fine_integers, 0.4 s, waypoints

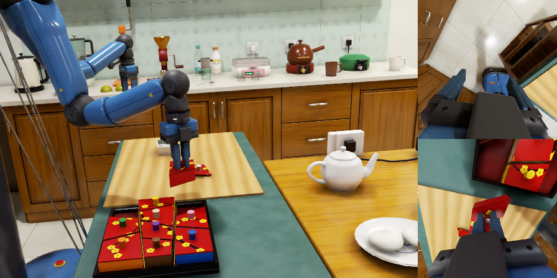R 314 -544 115, 0 1 -100, -99 11 0, 17. L 555 298 167, 0 0 -100, 0 -100 0, 94. Base. Camera -232 -1492 531, 53 79 -31, 82 -57 -5
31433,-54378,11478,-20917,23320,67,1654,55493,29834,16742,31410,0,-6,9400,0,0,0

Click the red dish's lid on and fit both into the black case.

27052,-64183,10883,-20966,23371,5,0,55473,29824,16752,31416,0,-4,9400,7,6,0
